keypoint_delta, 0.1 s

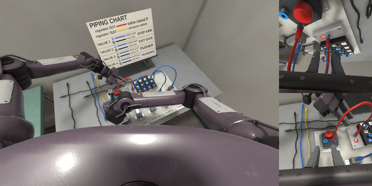R -153 566 255, -24 71 67, 94 0 34, 27. L -112 606 400, 71 70 -12, 19 -1 98, 26. Base. Head 0 62. Camera 1565, 0 88 47, 100 0 0

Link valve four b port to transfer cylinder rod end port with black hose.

R500495496488500491486500498 L478456492500500498500500498 B500500500 E499500
